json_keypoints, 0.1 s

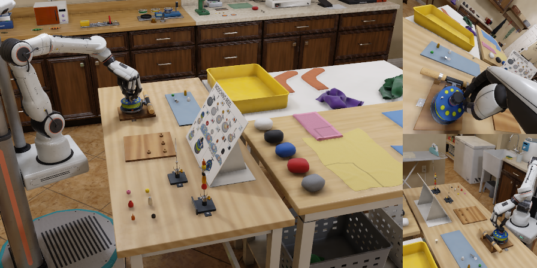R 484 49 118, -1 -2 -100, 79 -61 0, 8, tips 22 52 176, 34 83 178, 9 81 178, -15 61 79, -31 60 72. Base. Camera -268 -1876 999, 46 75 -48, 85 -53 -2
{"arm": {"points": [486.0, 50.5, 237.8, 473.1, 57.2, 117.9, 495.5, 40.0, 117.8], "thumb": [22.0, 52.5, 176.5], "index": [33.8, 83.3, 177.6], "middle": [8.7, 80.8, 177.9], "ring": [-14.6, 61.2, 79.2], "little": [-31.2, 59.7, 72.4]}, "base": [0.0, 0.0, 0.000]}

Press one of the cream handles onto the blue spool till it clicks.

{"arm": {"points": [485.8, 48.9, 233.7, 476.3, 53.3, 113.7, 492.2, 41.1, 113.7], "thumb": [22.7, 60.7, 174.2], "index": [32.8, 78.9, 176.1], "middle": [8.7, 77.5, 176.6], "ring": [-15.0, 61.7, 78.8], "little": [-30.5, 59.6, 72.5]}}
